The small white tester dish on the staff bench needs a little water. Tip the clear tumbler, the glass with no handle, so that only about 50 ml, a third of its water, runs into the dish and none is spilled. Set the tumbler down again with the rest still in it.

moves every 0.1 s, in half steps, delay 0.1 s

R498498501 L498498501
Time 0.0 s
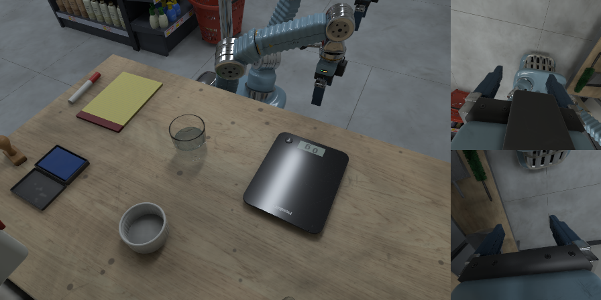C551 R563658434500600500549500587094e493633451 L613651523500600500451500413094e561633568

R498492501 L498492501
R498478501e502482499 L498478501e501482498
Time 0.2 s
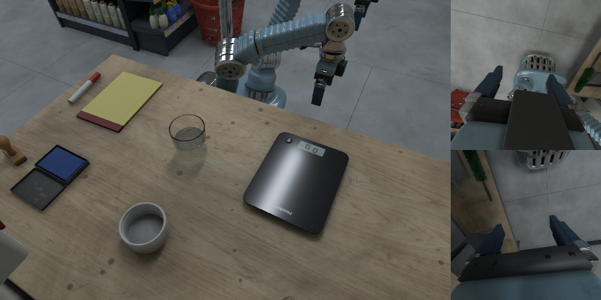C551 R563658434500600500549500587094e493633451 L612650522500600500451500413094e561633567

R499462502e502464499 L498462501e500464500
R499448502e502452499 L498448501e501454498
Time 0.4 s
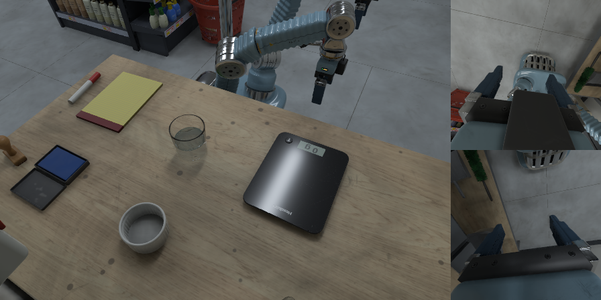C551 R563655434500600500549500587094e493633451 L612648522500600500451500413094e561632567

R500442500e508456500 L499442502e499454490
R500442500e506454500 L501442502e497454490
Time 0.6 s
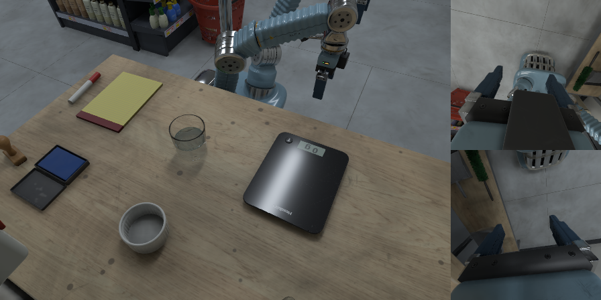C551 R563650434500600500549500587094e493628451 L612643523500600500451500413094e561628567

R498448501e502452501 L498448501e499452498
R497456503e496452501 L498456501e506454505
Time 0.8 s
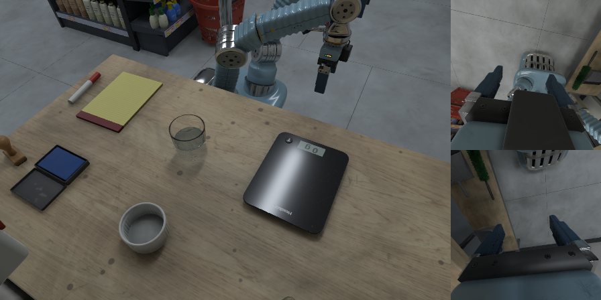C551 R563644434500600500549500587094e494623451 L613637523500600500451500413094e561623566

R499466502e494456500 L498468501e501458512
L498484501
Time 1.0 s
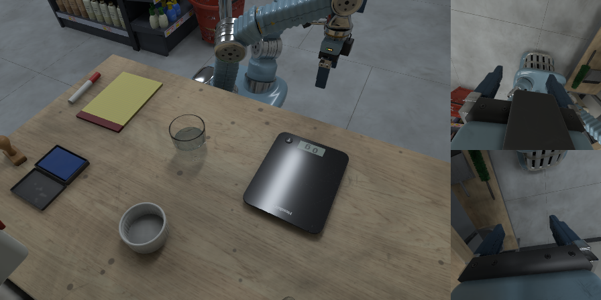C551 R563640434500600500549500587094e494618451 L612633523500600500451500413094e561618567

hold
hold
